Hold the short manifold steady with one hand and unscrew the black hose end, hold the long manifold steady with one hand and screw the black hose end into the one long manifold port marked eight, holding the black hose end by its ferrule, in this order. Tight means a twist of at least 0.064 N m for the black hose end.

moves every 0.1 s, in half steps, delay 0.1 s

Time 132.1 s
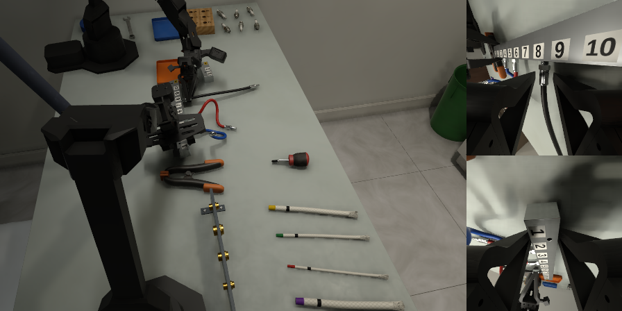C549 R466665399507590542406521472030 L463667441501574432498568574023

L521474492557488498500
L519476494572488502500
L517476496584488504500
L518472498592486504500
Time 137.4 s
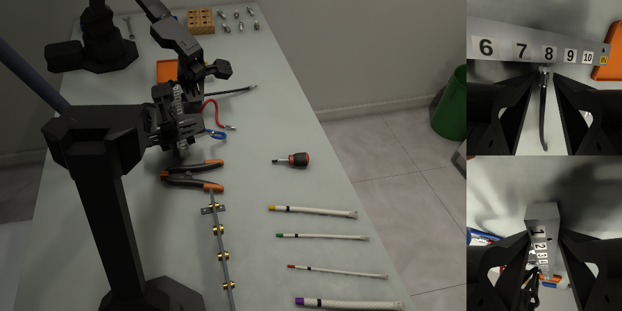C549 R466665399507590542406521472030 L466664442490594534473465589014

hold
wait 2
L505486494489502495500
L505478494471506491500
L505474494445512486500
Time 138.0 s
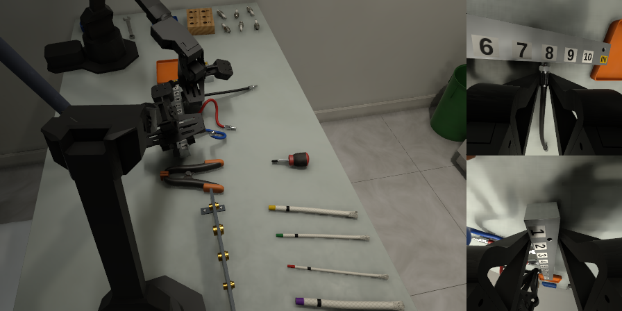C549 R466665399507590542406521472030 L466664442491594533473466590010

L505476493424518481500
L501478492408522479500
L499480490400522477500
L497482492400522477500
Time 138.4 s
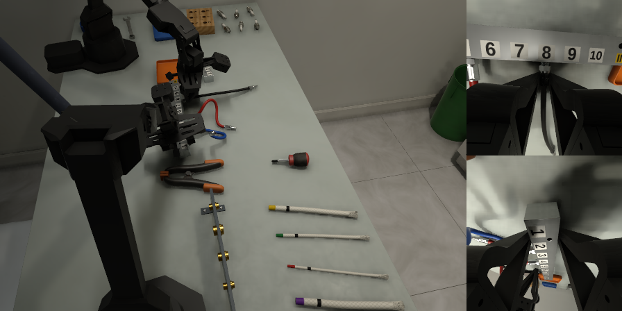C549 R466665399507590542406521472030 L465665442498600496482504598010

L497486494404518479500
L494492495411516482500
L493496495423512487500
L492498497439508491500
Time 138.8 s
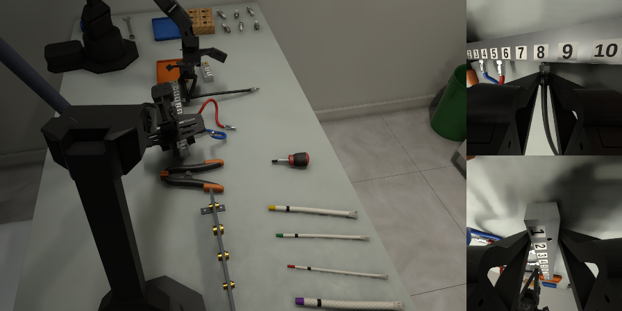C549 R466665399507590542406521472030 L464665440502585447498553585010

L496500500460502497500
L500498500480500500513
L502498502492498501500
hold
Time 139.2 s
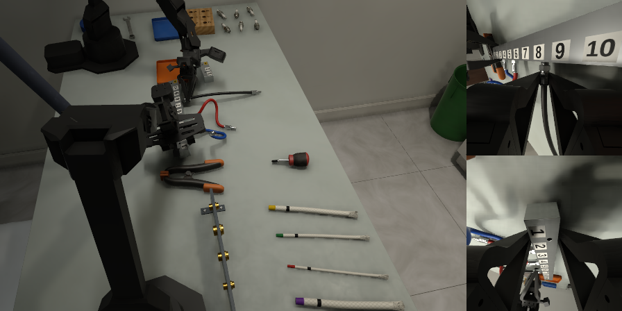C549 R466665399507590542406521472030 L463665440502572431502569572019

L500498500
L502494500502498500500
L512482497518494498500
L519476496536490498500
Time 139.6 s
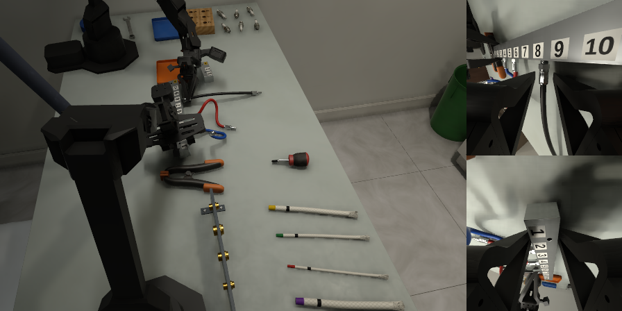C549 R466665399507590542406521472030 L463666440502572431500569572023

L521474492558488501500
L519478494574488502500
L519478496586488504500
L520474498594486505500
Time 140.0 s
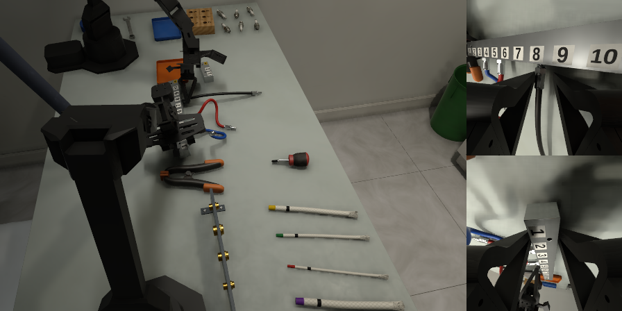C549 R466665399507590542406521472030 L464666441499593464486536592023

L518480502598484507500
L516482504600484509500
L512484503588486508500
L510484501570488506500
